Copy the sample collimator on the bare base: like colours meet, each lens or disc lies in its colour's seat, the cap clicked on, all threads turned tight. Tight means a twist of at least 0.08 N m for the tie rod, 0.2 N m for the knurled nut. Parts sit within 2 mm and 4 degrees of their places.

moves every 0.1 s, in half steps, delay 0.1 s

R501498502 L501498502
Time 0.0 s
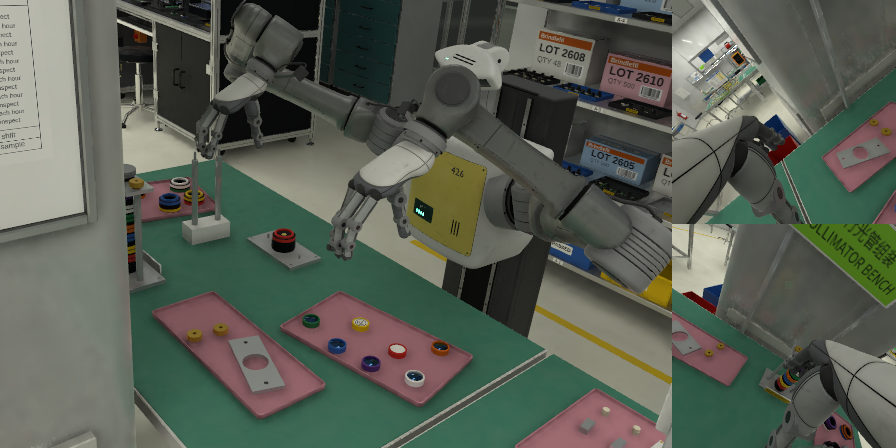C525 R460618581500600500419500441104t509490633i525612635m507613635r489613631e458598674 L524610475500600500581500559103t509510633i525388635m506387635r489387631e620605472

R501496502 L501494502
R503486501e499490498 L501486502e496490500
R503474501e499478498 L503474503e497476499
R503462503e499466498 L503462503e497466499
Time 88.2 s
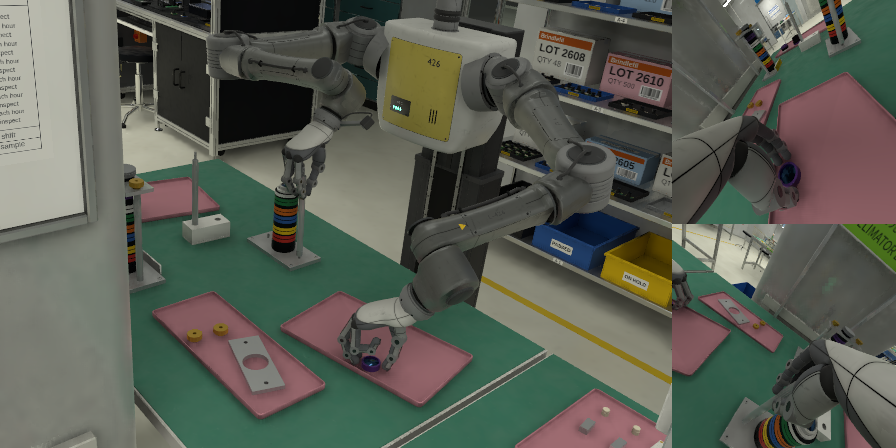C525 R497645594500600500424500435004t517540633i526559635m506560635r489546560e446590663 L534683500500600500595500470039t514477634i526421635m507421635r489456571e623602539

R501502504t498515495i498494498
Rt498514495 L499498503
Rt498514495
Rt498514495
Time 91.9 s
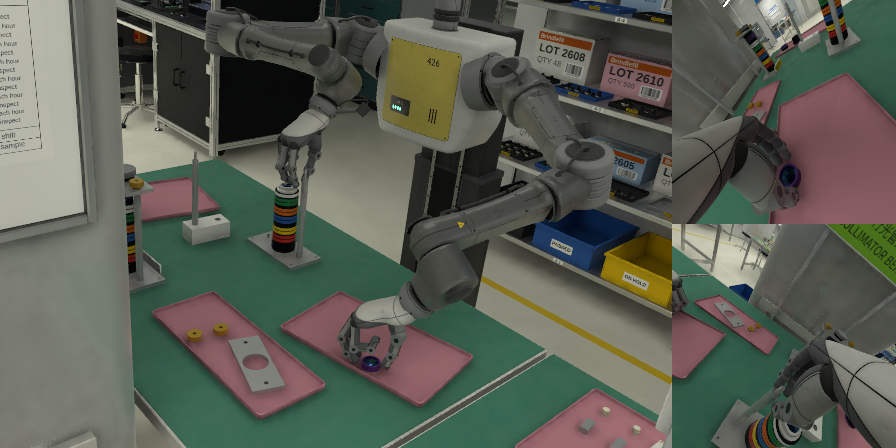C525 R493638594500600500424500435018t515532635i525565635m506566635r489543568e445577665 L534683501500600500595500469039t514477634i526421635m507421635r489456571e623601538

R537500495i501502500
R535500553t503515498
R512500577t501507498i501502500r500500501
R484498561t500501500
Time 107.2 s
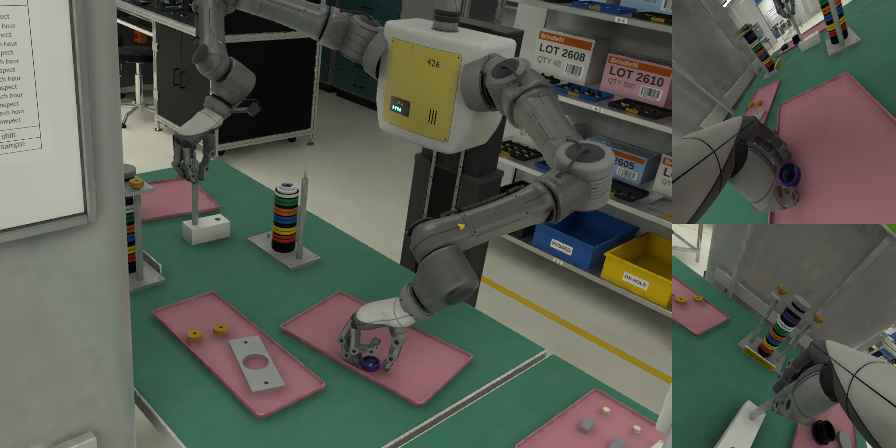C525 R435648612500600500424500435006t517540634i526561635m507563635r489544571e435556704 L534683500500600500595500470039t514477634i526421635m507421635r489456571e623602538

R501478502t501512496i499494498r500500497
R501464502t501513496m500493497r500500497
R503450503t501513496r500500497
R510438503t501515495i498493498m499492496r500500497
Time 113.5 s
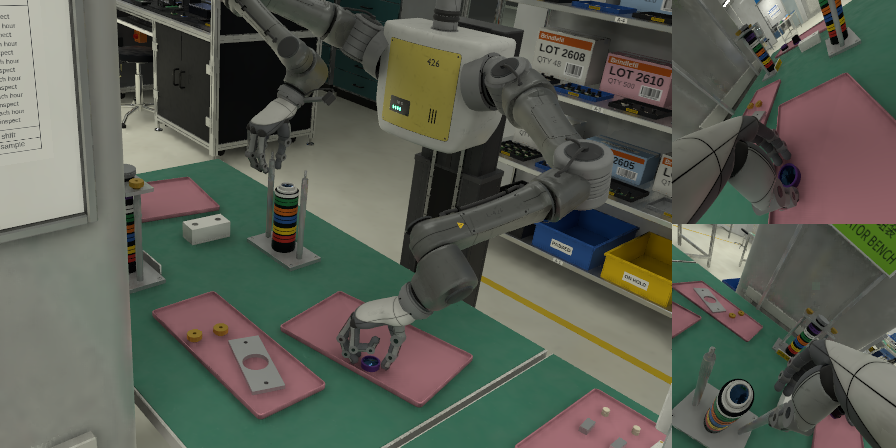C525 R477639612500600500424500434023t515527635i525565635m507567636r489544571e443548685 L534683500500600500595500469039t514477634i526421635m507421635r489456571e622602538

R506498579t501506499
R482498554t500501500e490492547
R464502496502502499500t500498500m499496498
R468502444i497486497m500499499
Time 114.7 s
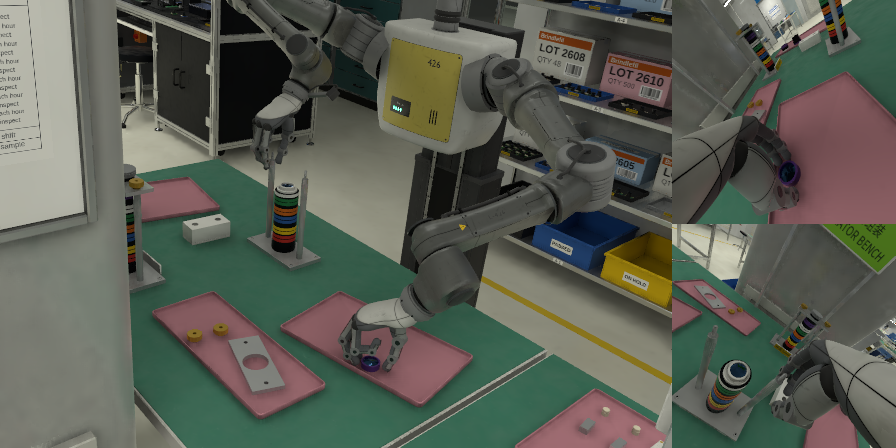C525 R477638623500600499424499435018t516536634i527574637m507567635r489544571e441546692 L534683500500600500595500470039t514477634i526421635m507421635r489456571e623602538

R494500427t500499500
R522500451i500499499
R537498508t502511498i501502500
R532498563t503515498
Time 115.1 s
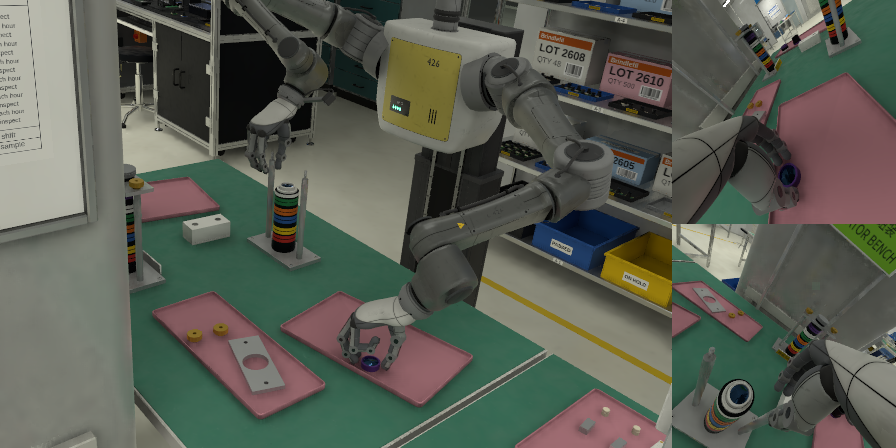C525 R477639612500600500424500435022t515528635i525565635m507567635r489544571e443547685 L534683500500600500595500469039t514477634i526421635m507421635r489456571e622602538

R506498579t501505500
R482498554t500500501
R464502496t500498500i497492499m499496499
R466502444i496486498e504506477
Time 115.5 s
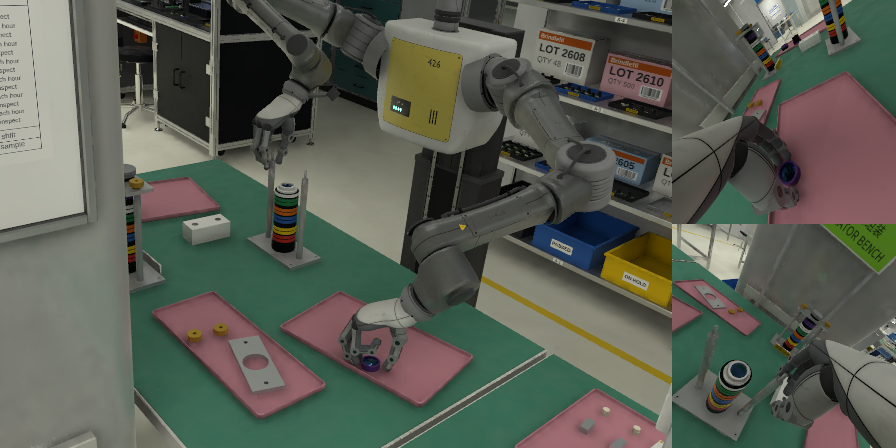C525 R478638622499600499424499435021t516536634i529578637m507567635r489544571e441546691 L534683500500600501595500470039t514477634i526421635m507421635r489456571e623601538

R492500428t500499500i498493499
R523498453i500499499
R540498509t502512498i500502500
R534498562t503515497m500501500
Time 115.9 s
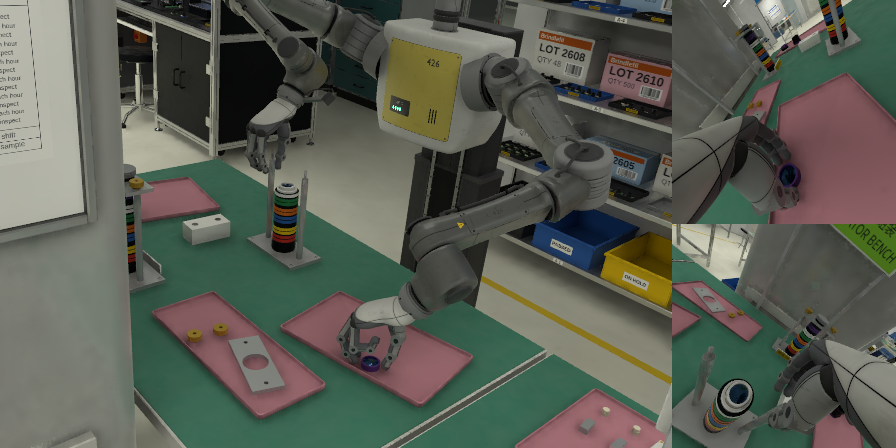C525 R477639612500600500424500435022t515527636i525565635m506566635r489544571e443547685 L534683500500600500595500469039t514477634i526421635m507421635r489456571e622602538

R507498576t501506499
R481498552t500501500
R463502499t500498501i498491498m501496499
R467502446i497486497
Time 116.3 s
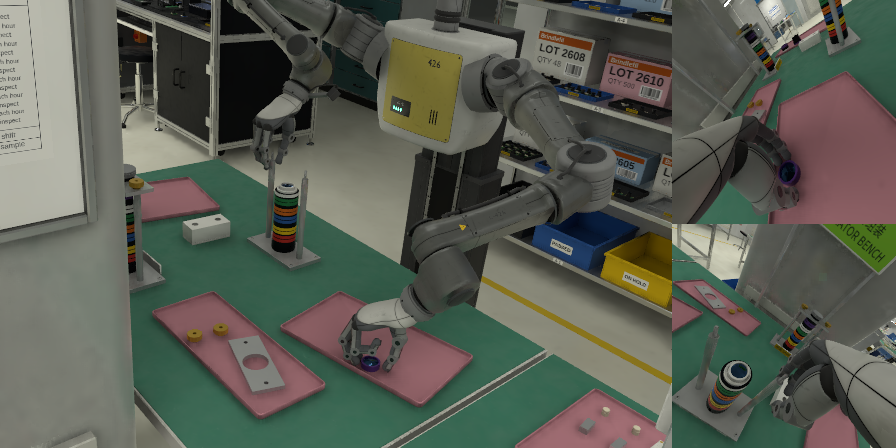C525 R477638622500600499424499435018t516536634i527574637m506567635r489544571e441546691 L534683500500600500595500470039t514477634i526421635m507421635r489456571e623602538

R492500428i499494499e513506448
R522498451i500499500
R539498507t502511498i501502501
R534498562t503515497m499501500
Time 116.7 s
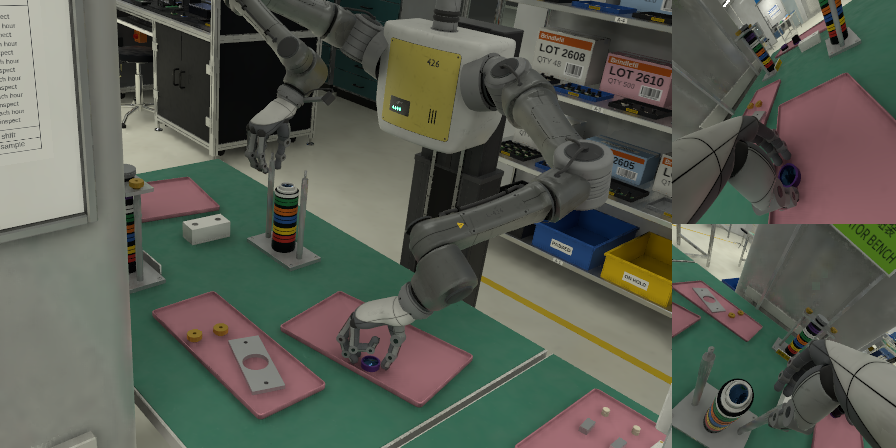C525 R477639612500600500424500435022t515527636i525565635m507566635r489544571e443547685 L534683500500600500595500469039t514477634i526421635m507421635r489456571e622602538

R505498577t501506498
R480498555t500501500
R464502496t500498501i497492498m500496499
R466502444i496486497
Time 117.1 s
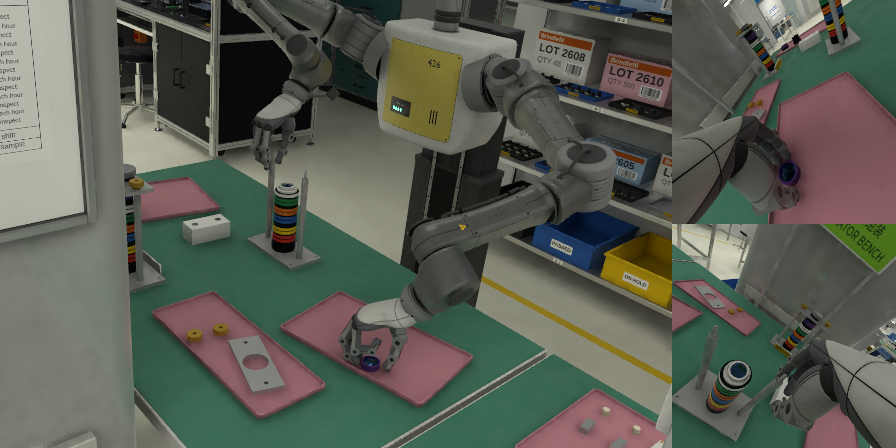C525 R477638622500600499424499435019t516536634i528574637m506567635r489544571e441546691 L534683500500600500595500470039t514477634i526421635m507421635r489456571e623602538

R495500429e513504448
R522498449i500499500
R527496492t502511498i500502500
R514498531t503515497
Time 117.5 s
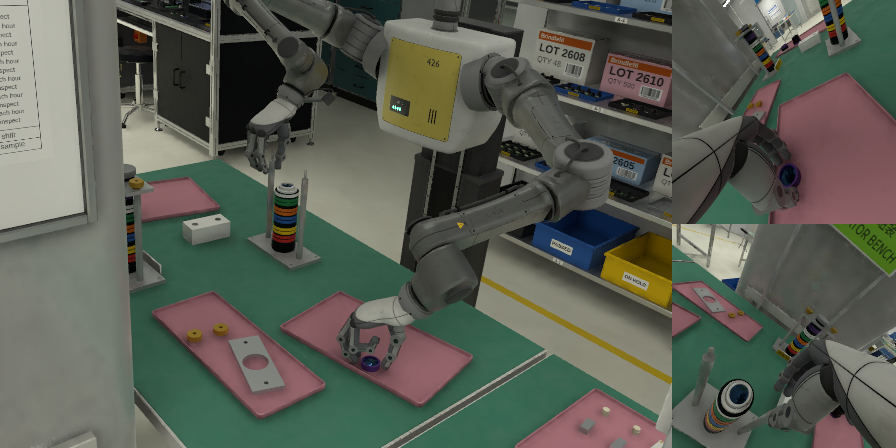C525 R477639612500600500424500435023t515527636i525565635m507566635r489544571e443547685 L534683500500600500595500469039t514477634i526421635m507421635r489456571e622602538

R504500539t502509498
hold
R498498507
hold
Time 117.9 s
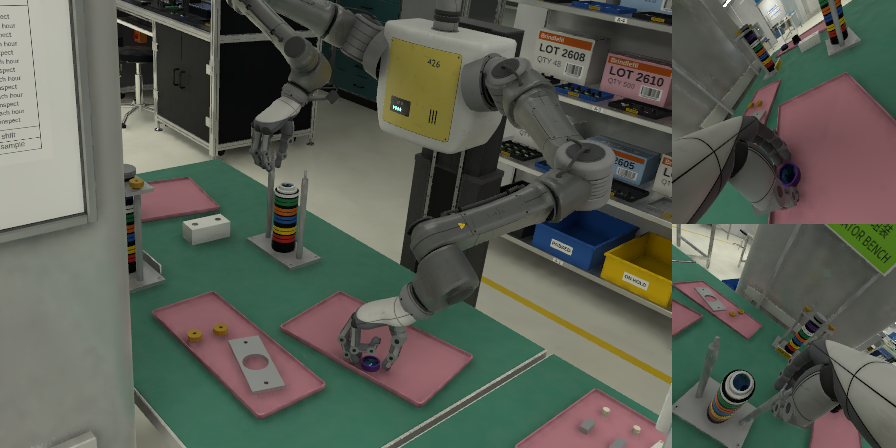C525 R478639617500600500424500435013t516538633i525566635m507566635r489544571e443546687 L534683500500600500595500469039t514477634i526421635m507421635r489456571e623602538

Rt500501500
Rt500501500
R507498512t500501500
R517500528t500501500
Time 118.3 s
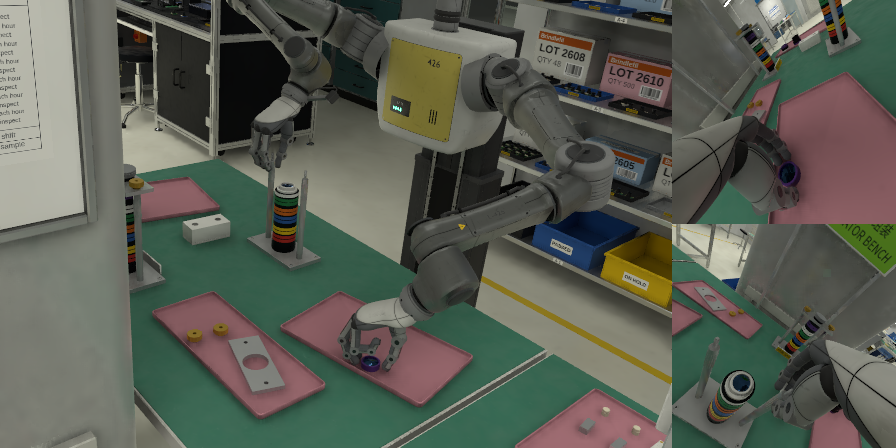C525 R478639617500600500424500435014t516537634i525567635m507566635r489544571e443546687 L534683500500600500595500470039t514477634i526421635m507421635r489456571e623602538

R513500540t500498500
R493500543i500497500
R472502517t500497501i498490499
R462502467i497484497
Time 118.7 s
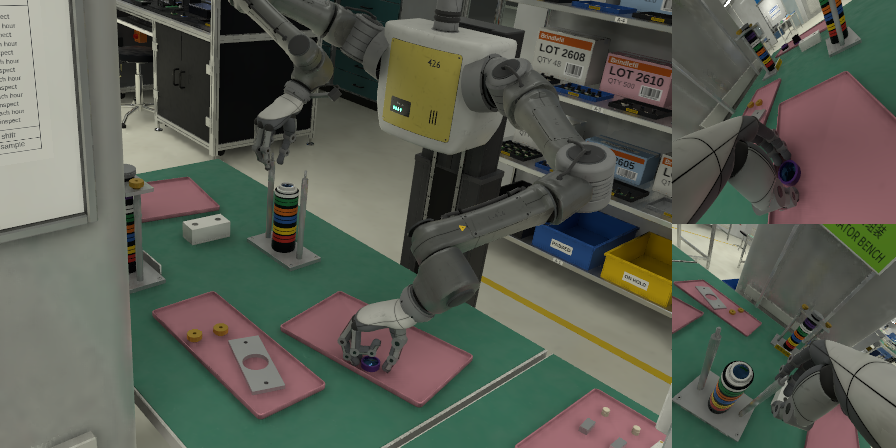C525 R478638622499600499424499435020t516536634i528578637m507566635r489544571e442545690 L534684500500600501595501470039t514477634i526421635m507421635r489456571e623602538

R477500434i498487497
R510498434i500498499e517504442
R534498477t501505499i500503501e513496461
R539498537t503514497e505492496
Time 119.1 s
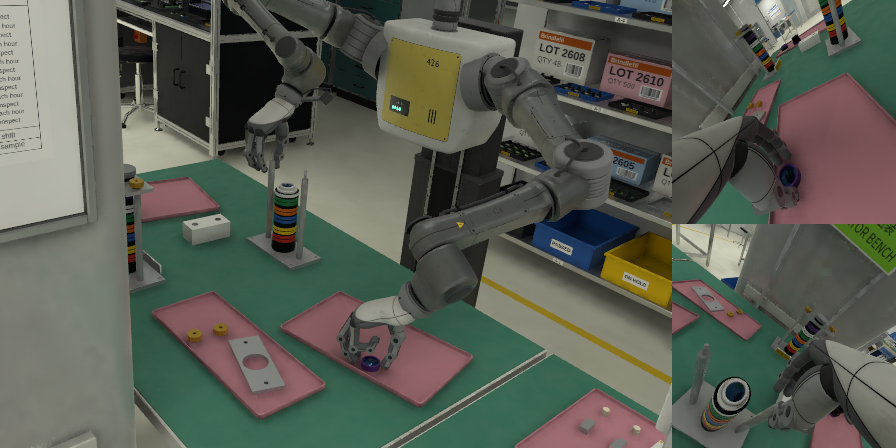C525 R476639613500600500424500435026t514523636i525563635m507566635r489544571e443547687 L534683501500600500595500469039t514477634i526421635m507421635r489456571e622602538

R522498575t502511497
R492498571t500503499
R471500526t500499500
R460502468t500498501i496487497
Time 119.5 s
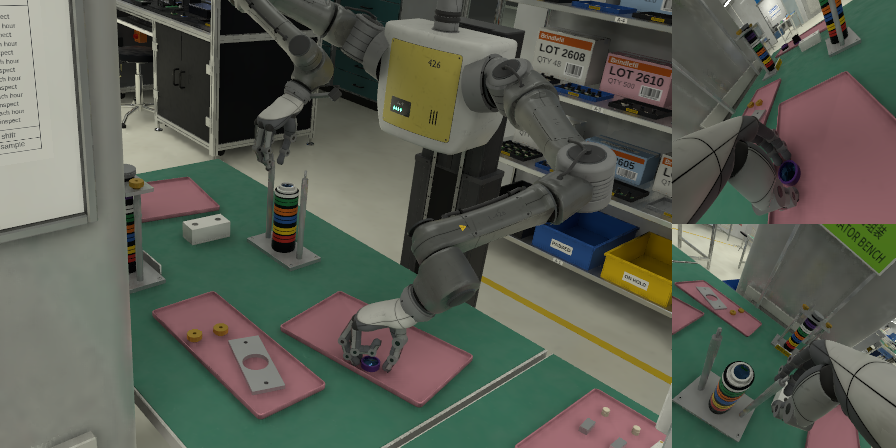C525 R478638622499600499424499435020t516537633i528578638m507567635r489544571e442545690 L534683500500600501595500470039t514477634i526421635m507421635r489456571e623602538

R479500431i498489497
R510498434i500498499
R535498479i501501500
R537500537t503514498
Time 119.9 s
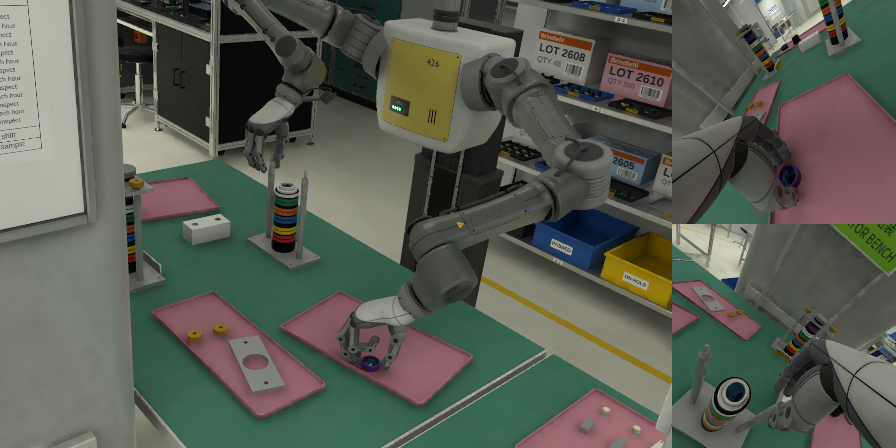C525 R476638613500600500424500435026t514523636i525565635m507566635r489544571e443547687 L534683501500600500595500469039t514477634i526421635m507421635r489456571e622602538

R521500573t502511498i500501501e494490530
R492498571t500503499
R471498526t500499500
R462502467i496487498
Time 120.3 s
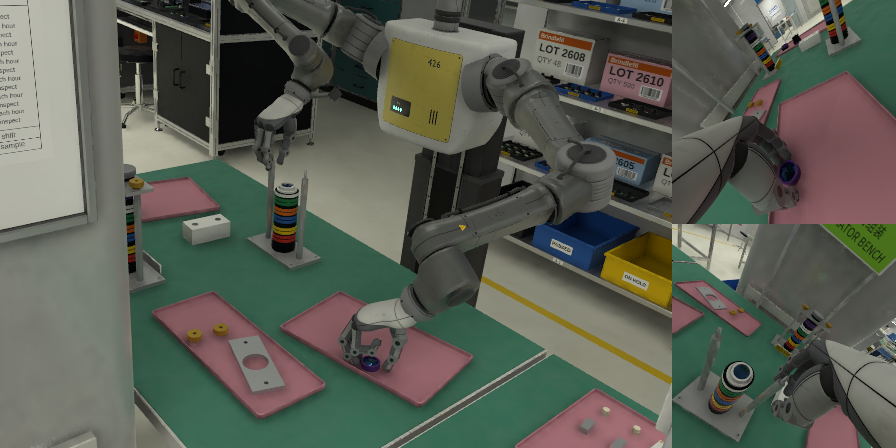C525 R478638622499600499424499435020t516537634i528578638m507567635r489544571e442545690 L534683500500600501595500470039t514477634i526421635m507421635r489456571e623602538

R479500431i498488497
R509500433i500497499
R532498477i500501500
R538498539t503515498e505492496
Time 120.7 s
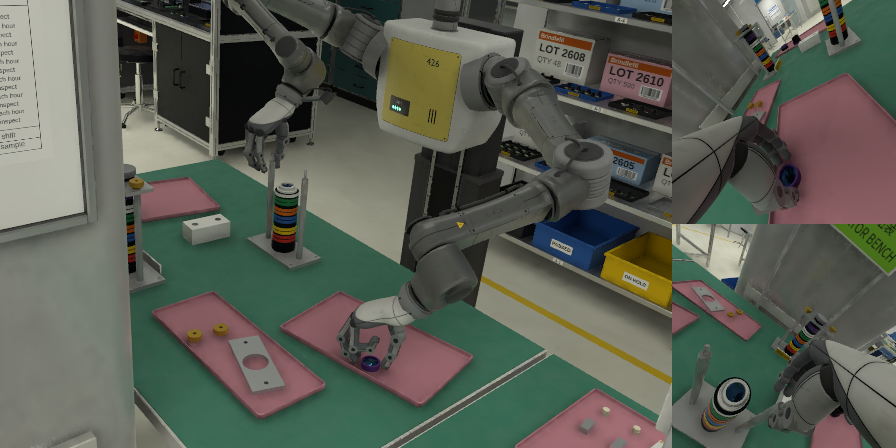C525 R476639613500600500424500435026t514523636i525564635m507566635r489544571e443547687 L534683501500600500595500469039t514477634i526421635m507421635r489456571e622602538

R522498575t502511498e495488532
R492498571t500503500
R471500526t500499500
R458502469i496487497
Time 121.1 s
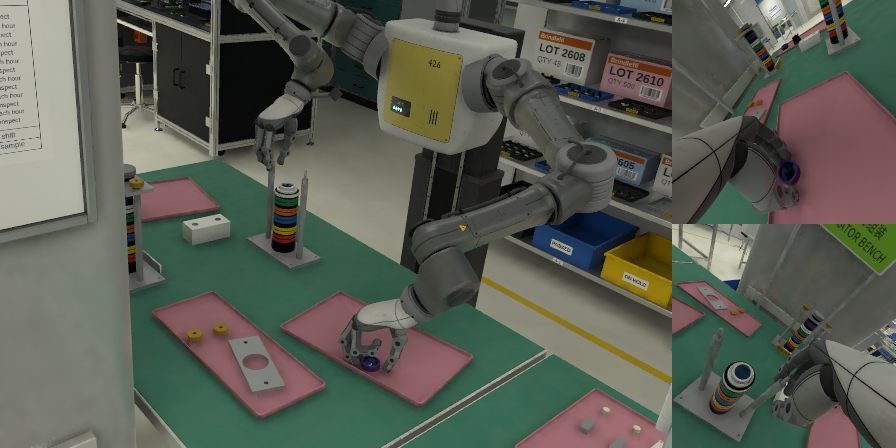C525 R478638622499600499424499434020t516537634i528579638m507567635r489544571e442545690 L534683500500600501595500470039t514477634i526421635m507421635r489456571e623602538

R477500434t500498500i498488497
R510500434i500497499
R535498479i500501500
R541498536t503514498
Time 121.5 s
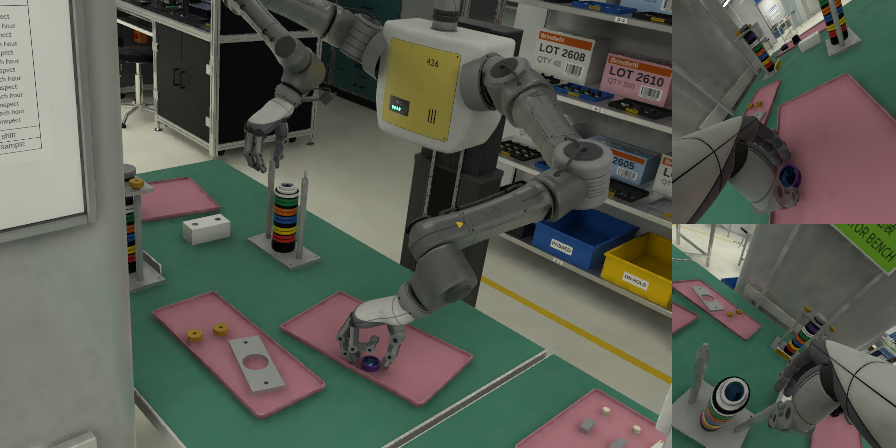C525 R476639613500600500424500435027t514523636i525564635m507566635r489544571e443547687 L533683501500600500595500469039t514477634i526421635m507421635r489456571e622602538

R523498573t502512498i500502501e493488533
R492498569t501503500e488490549
R471500526t500500501
R457502471t500498500i496488497
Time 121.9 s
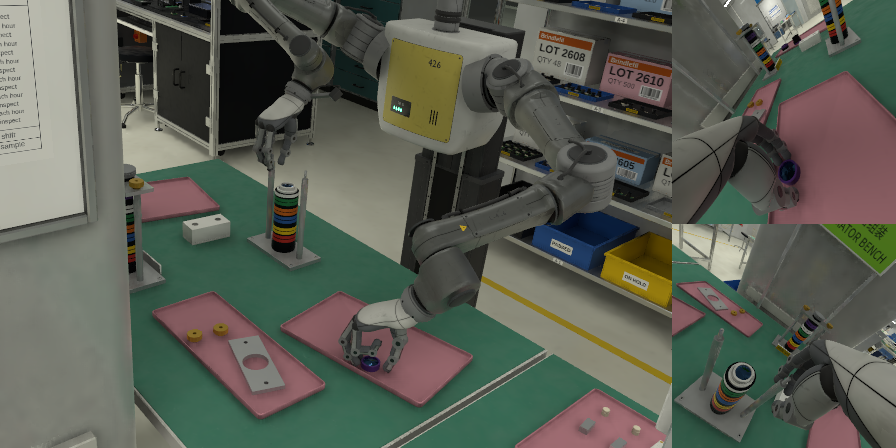C525 R479638622499600499425499434021t516536634i529579638m507567635r489544571e442545690 L535683500500600501595501470039t514477634i526421635m507421635r489456571e623602538

R476500434t500499500i497487497
R508498435t500499500i499497499
R529498468i500501500
R525498510t502514498
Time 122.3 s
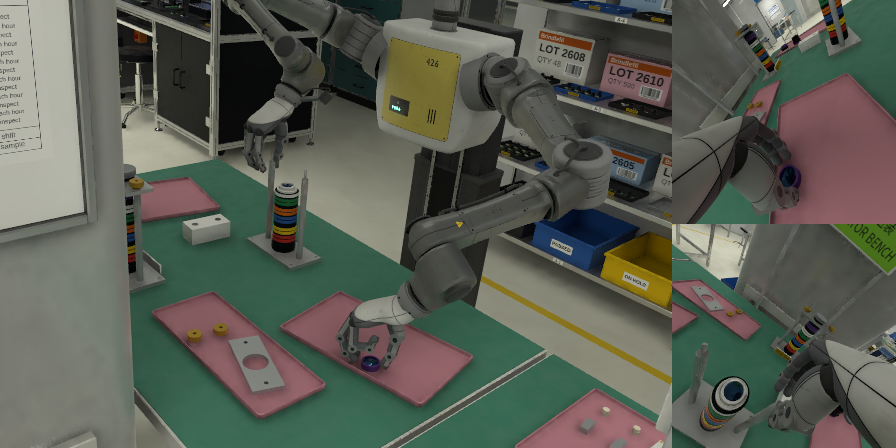C525 R475639613500600500424501435027t514522636i525564635m507566635r489544571e443546687 L533683501500600500595500469039t514477634i526421635m507421635r489456571e622602538

R511498534t503514497
R501498532t502509498i500501501
hold
hold
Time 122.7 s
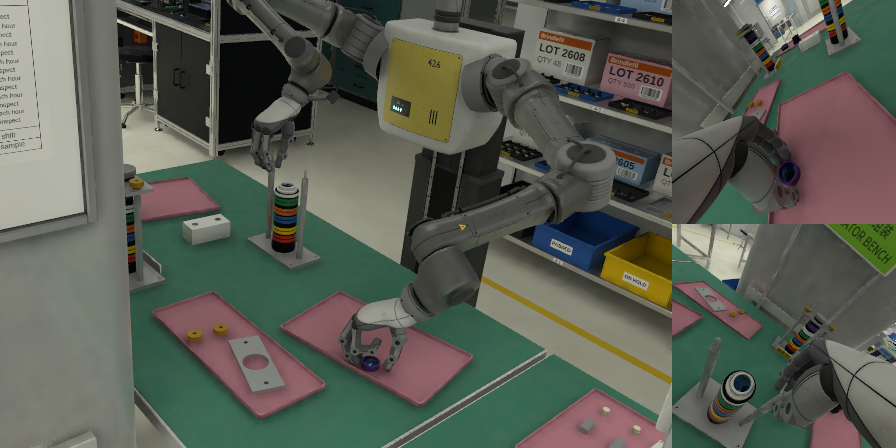C525 R478639617500600500424500435013t516538633i525567635m507566635r489544571e443546687 L534683500500600500595500470039t514477634i526421635m507421635r489456571e623602538

Rt500501500
hold
Rt500499500
R497498503t500498500i500495499m500497500
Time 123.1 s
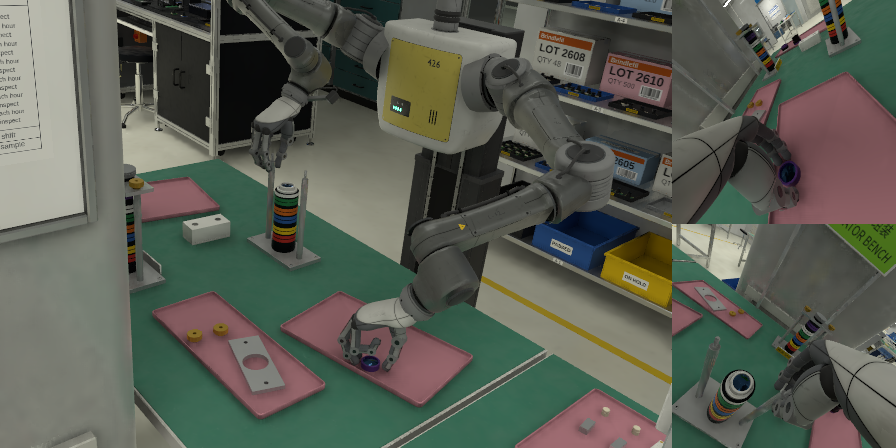C525 R478639617500600500424500435013t516537634i525567636m507566635r489544571e443546687 L534683500500600500595500470039t514477634i526421635m507421635r489456571e623602538

R494498500i500494499m500495500
Rt500498501i500495500
R496500501t500507499i500499500m500499499
Rt502519494i499495497m500495496r500500497
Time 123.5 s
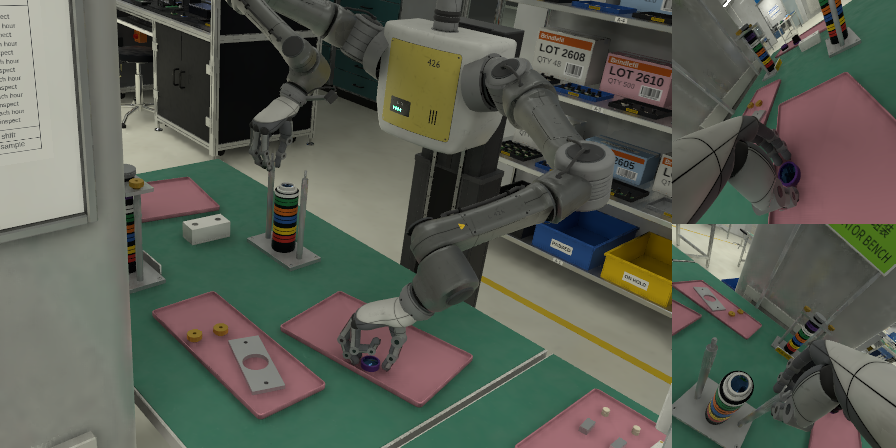C525 R477639616500600500424500435012t516534634i525561635m507562635r489544571e443546687 L534683500500600500595500470039t514477634i526421635m507421635r489456571e623602538

Rt503529488i498490495m499490494
Rt503531487i498489495m499490495r500500497
Rt503530487i498488495r500500497
R496498500500524500500t503530487m500495498r500500497
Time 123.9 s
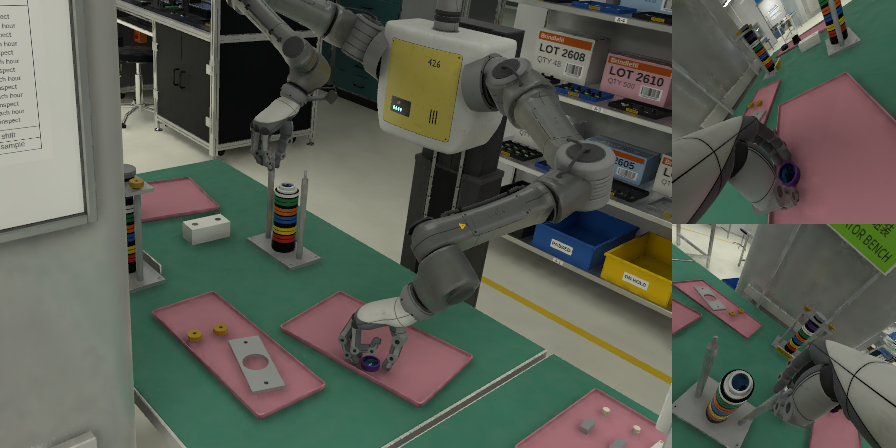C525 R477639617500600500424500435003t517538633i525560634m506556631r489544568e443546687 L534683500500600500595500470039t514477634i526421635m507421635r489456571e623602538

R496498501500568500500t503529487r500500497e524502433
R496498501500600500500t503528488m500497499r500501497
R496498501501612502500t502526489i497489496m500499500r500501497
R497498503501614502500t502524490i497490496r500501497
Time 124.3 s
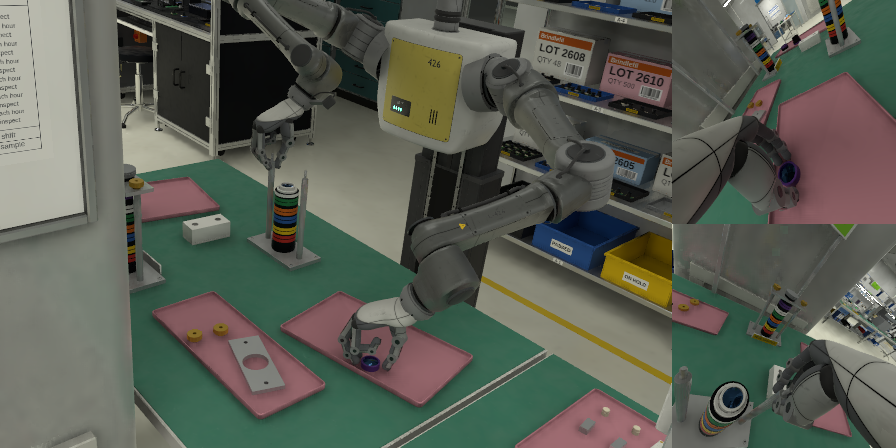C525 R477639617501600500402501479002t517539633i526560634m506554631r489544564e446547677 L534683500500600500595500470039t514477634i526421635m507421635r489456571e623602538

R498498505501616502500t502522491i497491497m501500500e531520433
R498498505501592502500t501520492i498494497r500501498e531500450
R498498505501548502500t501519493
Rt501518493i498493497m500498499r499502499
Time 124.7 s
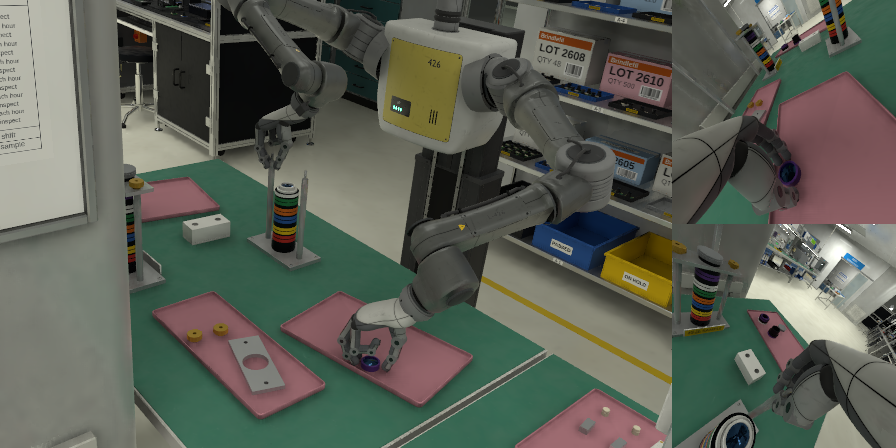C525 R478639617500600500412500547004t517538633i526559634m507558632r489545561e452550664 L534683500500600500595500469039t514477634i526421635m507421635r489456571e623602538

Rt501518494
Rt501519493r500501500
Rt500510497i499496499m500499500
R496496506t500501500i501500500m501500500r500499500
Rt500499500i500501500m500501500r500499500
hold
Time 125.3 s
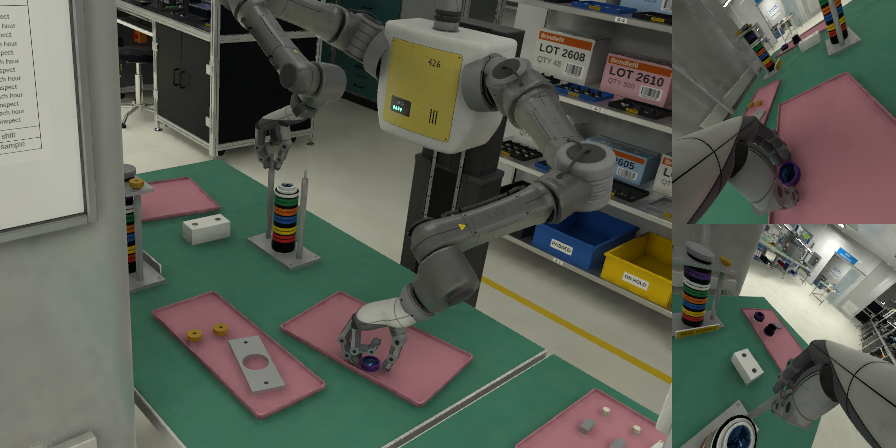C525 R477638617500600500413500549006t516537634i526560634m507558633r489547560e453550663 L534683500500600500595500470039t514477634i526421635m507421635r489456571e623601538

Rt500501499i500502500m500502500
Ri500502500m500502500
R501490502500498500500t500498499i500505500m500506501r500500501
R501476504500492500500t499494500i500510501m500511502r500498505
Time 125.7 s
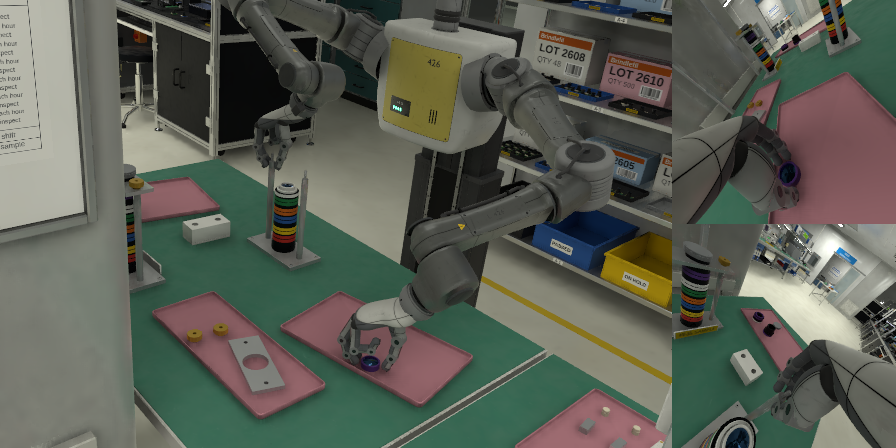C525 R477638617500600500413500549011t516534634i526562634m507560632r489546560e453550663 L534683500500600500595500469039t514477634i526421635m507421635r489456571e623602538

R497456503500488500500t498489499i500513501m500514502r500499506
R487438500500486500500t498489500i500514501m500514502r500499506
R464440494500486500500t498489500i500513500m500513501r500499506
R429458486500486500500t498490500i500512500m500512500
